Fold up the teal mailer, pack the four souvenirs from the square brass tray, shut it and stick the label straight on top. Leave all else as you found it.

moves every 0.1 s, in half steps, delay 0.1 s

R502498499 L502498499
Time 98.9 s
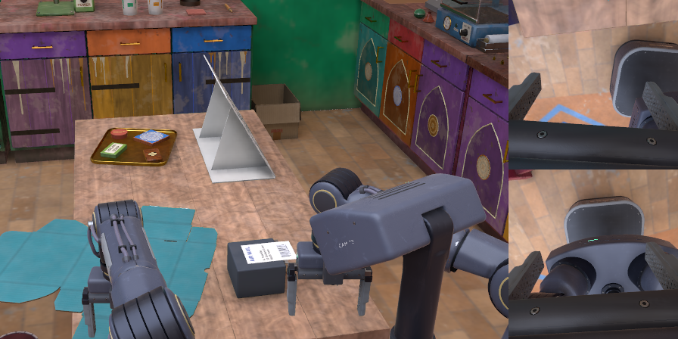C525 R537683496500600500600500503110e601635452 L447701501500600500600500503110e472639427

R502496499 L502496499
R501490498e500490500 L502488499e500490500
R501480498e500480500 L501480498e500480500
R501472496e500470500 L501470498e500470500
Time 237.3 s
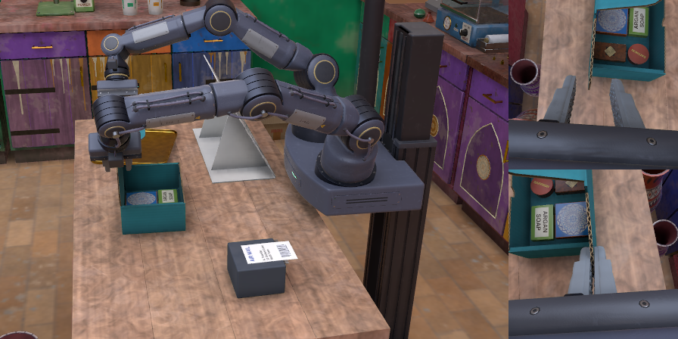C525 R412681698511579439401501483002e481611739 L426672614490579561599500517036e506621604

L503498505
hold
hold
L501508511499502502500
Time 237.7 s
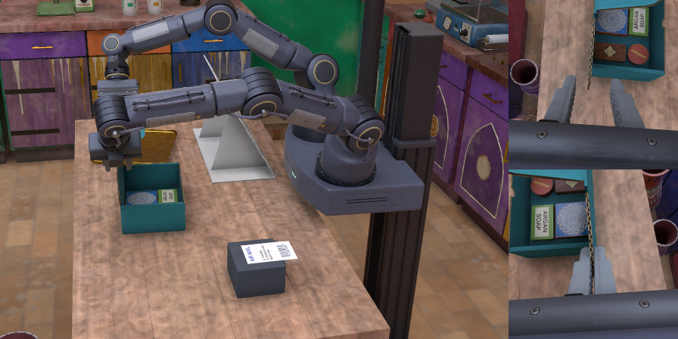C525 R412681698511579439401501483002e481611739 L426672615490579561599500517036e506621604

L499520518499504502500
L497530526
L496534530
L497530526
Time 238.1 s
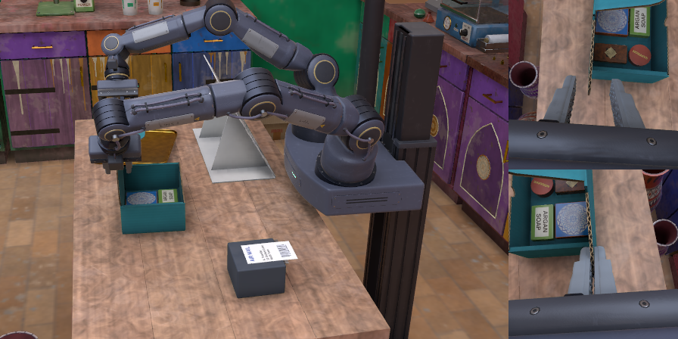C525 R412681698511579439401501483002e481611739 L425676618491579561599500515036e506621605

L499524520499500502464
L501514513
hold
hold
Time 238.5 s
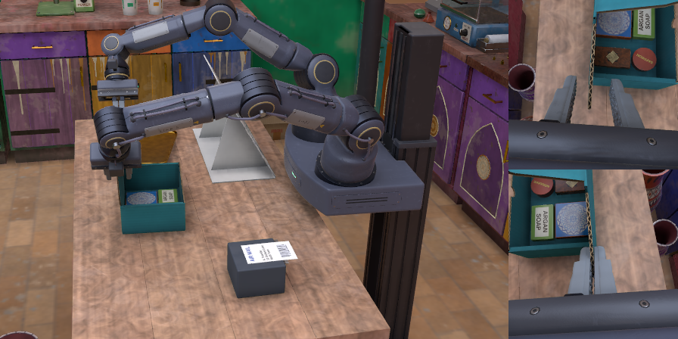C525 R412681698511579439401501483002e481611739 L424681622490579561599501515028e506621605

hold
hold
hold
hold
Le501516488
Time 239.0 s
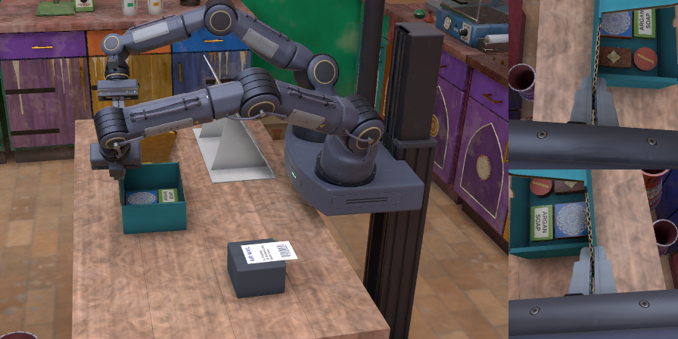C525 R412681698511579439401500483002e481611739 L424681622490579561599501515002e506621605

Le504524478
Le504524476
Le503524480
Le503526482
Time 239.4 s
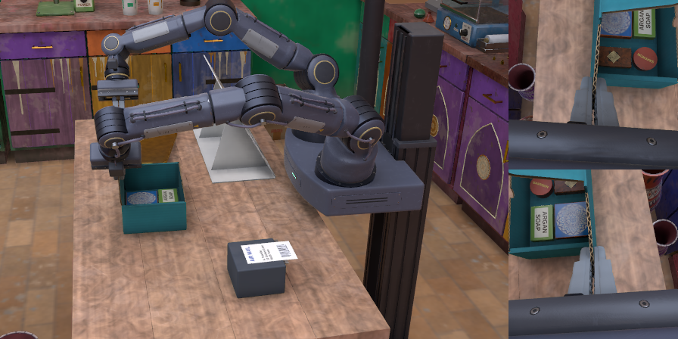C525 R412681698511579439401500483002e481611739 L424681622490579561599501515002e507624602

Le503528482
R504498501500504500500 L504498501500498500500e507524481
R510498503499516502500 L508498502500488500500
R517498505499528502500 L514498504500474500500
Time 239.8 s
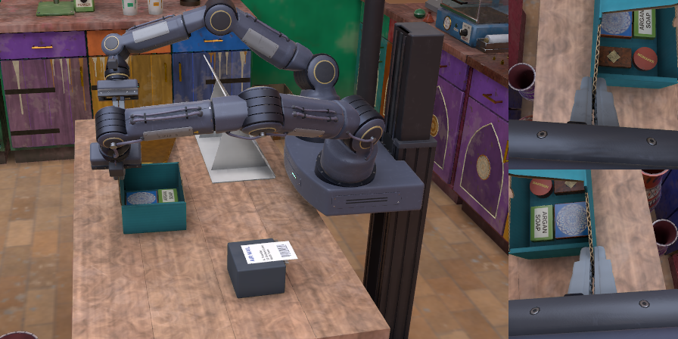C525 R412681698510579439401500484002e481610739 L424681622490579560599501516002e508628597

R524498502499542502500e547440494 L519498507500458500500
R527498501500552500500e555438490 L522498510500448500500
R527498499500558500500e557440488 L524498513500442500500
R526498495500560500500e558446485 L523498515500440500500
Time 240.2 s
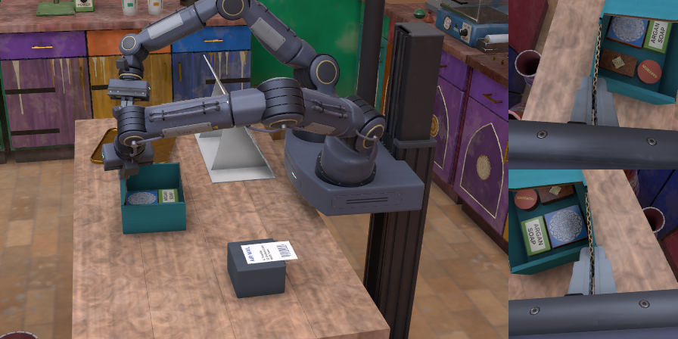C525 R416681699491578439401499513002e491598739 L427681623473579556591501542002e520619591

R525498492501562498500 L522498518500440500500
R522498489501562498500 L520498520500440500500
R520498487500560500500 L515500523501440498500
R519498484500560500500 L512500524501440498500
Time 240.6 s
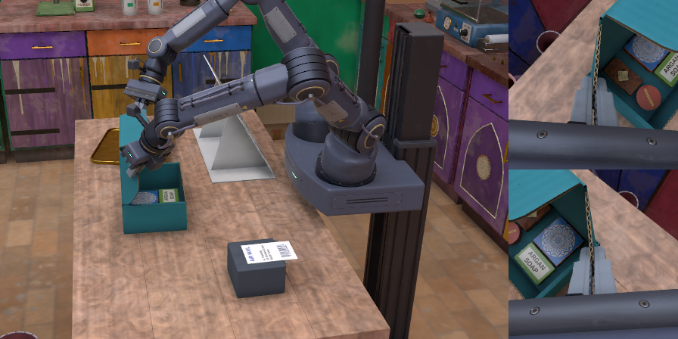C525 R421681697465578448417499555002e503587735 L432681626452578539563501577002e532604594

R517498482500558500500 L512500524499440498500
R513500481500556500500e555502403 L510502523499442498500e486438604
R512500480500552500500 L506502522501448498500e481452607
R507500481500548500500 L505502520501454498500e478464612
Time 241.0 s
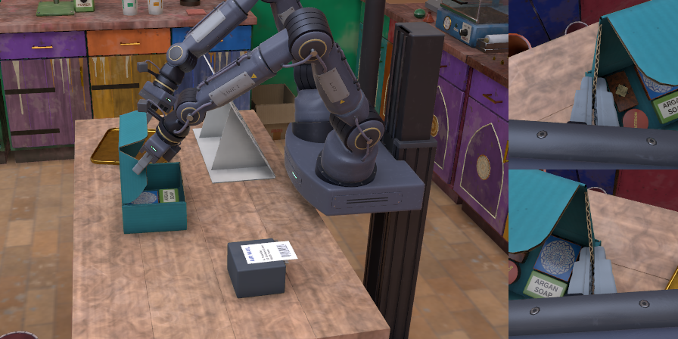C525 R424681694447578468449500586002e515584721 L434681631439578514523501597002e532588613

R505500481500546500500 L502504521501454498500e476474620
R505500481500548500500 L500504523501452498500
R505498483500544500500 L499502520499456498500
R502498484500534500500 L498502516499464498500
